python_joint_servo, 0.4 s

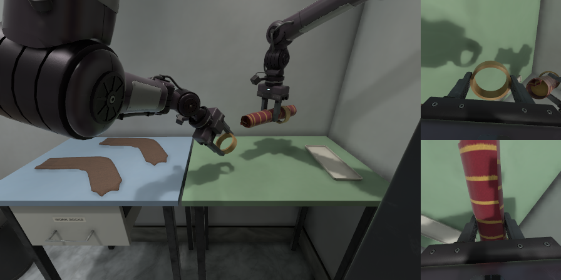R joints 71 1 -100 41 -69 -5 -173, 562 -36 151, 0 0 -100, 83 56 0, 47. L joints -13 18 -1 94 -54 -29 -67, 421 141 102, 37 -55 -75, 69 -38 62, 70. Torso joints 917. Base. Camera -156 167 379, 91 4 -42, 4 -100 -1
right.servo_j([1.248, 0.011, -1.752, 0.718, -1.206, -0.081, -3.017])
right.gripper.move(0.047)
left.servo_j([-0.230, 0.306, -0.011, 1.633, -0.945, -0.503, -1.168])
left.gripper.move(0.070)
torso.move(0.917)
base.move(0.000, 0.000, 0.000)

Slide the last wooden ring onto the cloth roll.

right.gripper.move(0.037)
left.servo_j([-0.201, 0.266, 0.058, 1.420, -0.996, 0.029, -1.388])
left.gripper.move(0.066)
